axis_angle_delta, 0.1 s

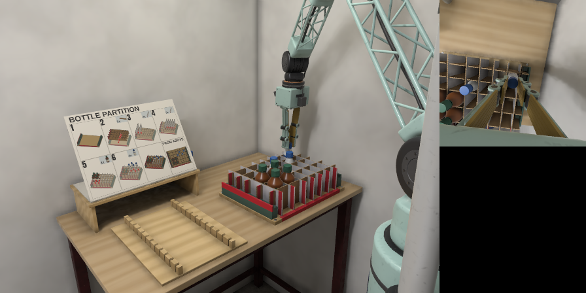R 732 -339 167, 6 0 -100, 0 -100 0, 28. Camera -199 757 620, 75 -58 -31, -62 -78 -4

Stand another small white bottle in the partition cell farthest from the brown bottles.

position: -0.1 0.0 -1.3; rotation: -0.57 -0.82 0.03 0.2; gripper: 2.0
